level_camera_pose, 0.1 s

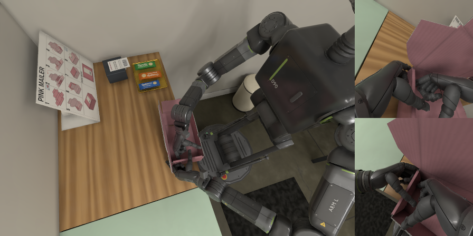R 104 811 203, 65 67 -35, -75 51 -42, 73, tips 15 -12 123, 14 108 123, 6 44 75, -10 40 66, -22 39 59. L 52 813 184, -23 39 89, 89 -28 35, 73, tips 23 14 123, 15 -106 124, 6 -43 73, -10 -40 66, -21 -39 59. Base. Camera 1665, 5 90 43, 100 -6 0
R526703301565567465425551458073t500500500i500500500m500500500r500500500l500500500 L513703296477539589589472535073t500500500i500500500m500500500r500500500l500500500 B500500500

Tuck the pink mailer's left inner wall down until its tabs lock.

R526702299566566464426550455074i513505498l501500501 L514706298475539589590476536070t492498500i500501500m500500504
